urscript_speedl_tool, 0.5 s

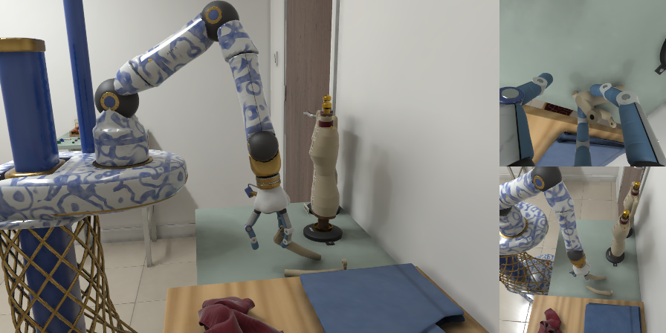R 64 454 958, 14 99 2, 98 -15 14, 52, tips 0 -58 146, 18 11 147, -19 11 147. Base. Camera 533, 0 26 97, 100 2 0

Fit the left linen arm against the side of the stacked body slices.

speedl(in_tool([0.002, 0.086, -0.102, -0.29, -0.01, 0.00]), a=5)
rq_move(165)
set_thumb([0.000, 0.000, 0.000])
set_index([0.000, 0.000, 0.000])
set_middle([0.000, 0.000, 0.000])
set_base([0.000, 0.000, 0.000])
